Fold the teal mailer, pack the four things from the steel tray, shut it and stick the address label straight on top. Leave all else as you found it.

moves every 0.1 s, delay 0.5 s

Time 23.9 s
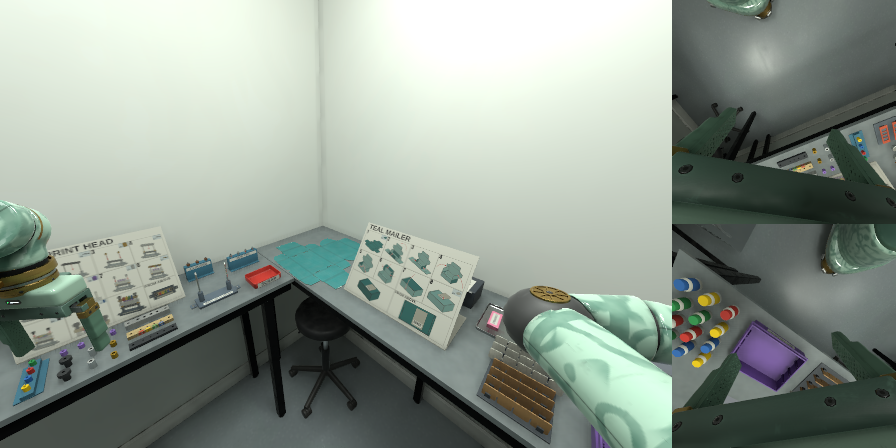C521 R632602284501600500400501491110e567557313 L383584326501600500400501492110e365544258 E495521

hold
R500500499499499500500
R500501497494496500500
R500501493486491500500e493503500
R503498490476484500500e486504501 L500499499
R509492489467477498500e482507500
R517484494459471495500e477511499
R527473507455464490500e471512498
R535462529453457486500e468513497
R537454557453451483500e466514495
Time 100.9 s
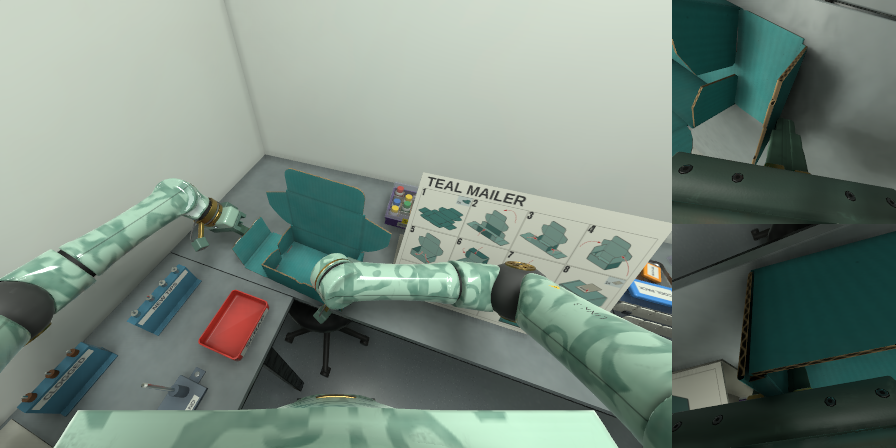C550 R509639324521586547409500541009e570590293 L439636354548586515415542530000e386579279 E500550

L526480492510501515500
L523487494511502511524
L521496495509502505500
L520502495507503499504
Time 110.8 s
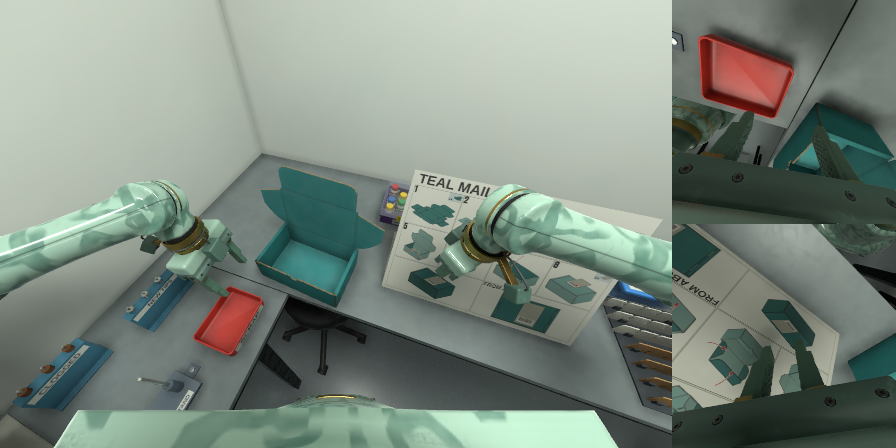C550 R556612315500598520413510451026e621565272 L441618313527596494523500597071e371564269 E500550

B471459494
B470458494
B470457494
B469456494
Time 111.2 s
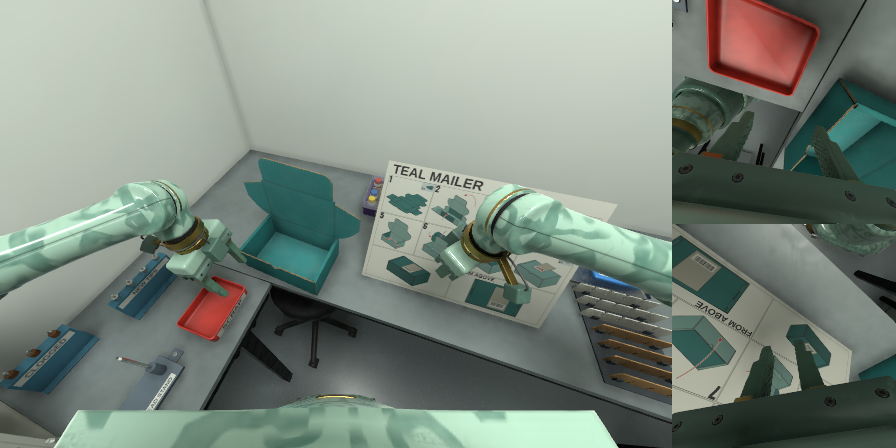C550 R556612315500598520413510451026e623565270 L441618313527596494523500597071e373564268 E500550

B469456494
B470457495
B472459495
B473461495
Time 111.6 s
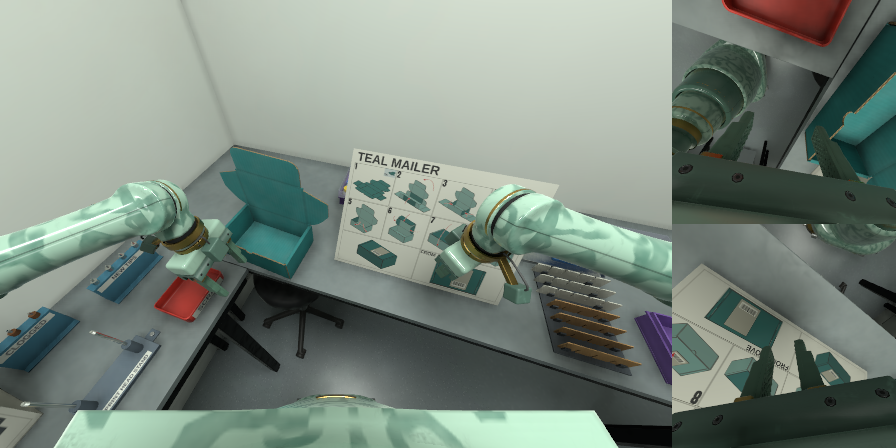C550 R556612315500598521413510451026e623565271 L441618313527596494523500597071e373564268 E500550

B474464495
B476467495
B479470496
B482474497
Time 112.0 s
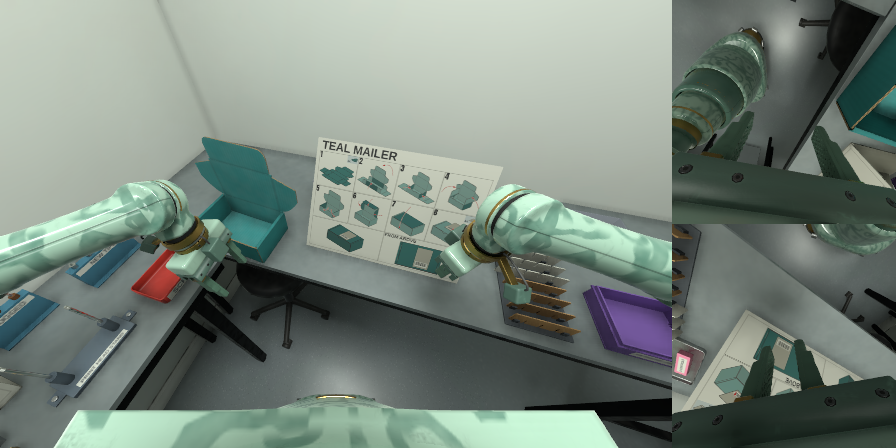C550 R556612315500598521413510451026e623565271 L441617313527596494523499597071e373564268 E500550

B485479497
B488484497
B492488498
B495493499
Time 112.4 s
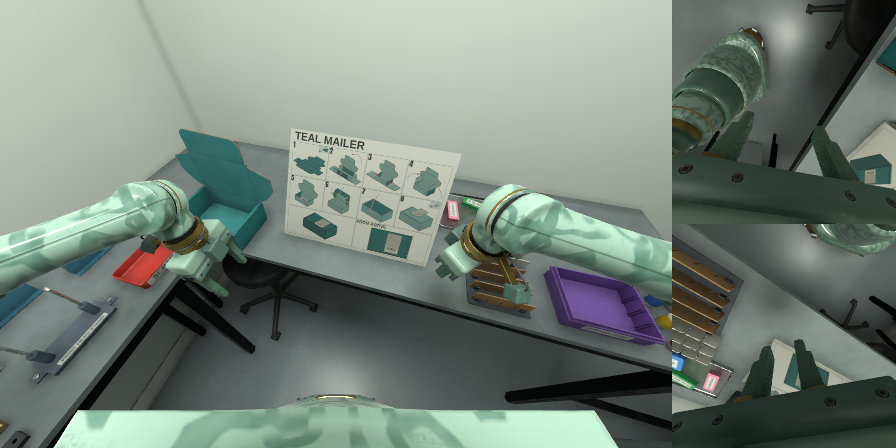C550 R556612315500598521413510451026e621565273 L441617313527596494523499597071e370564270 E500550

B499496500
B503492499
B507483498
B511472497
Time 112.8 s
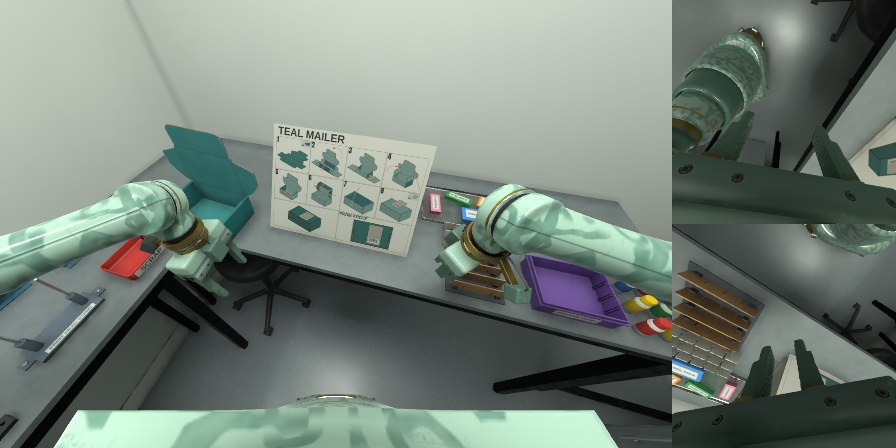C550 R556612315500598521413510451026e621565272 L441617313527596494523499597071e371564269 E500550

B515461496
B518453494
B520446493
B522441493
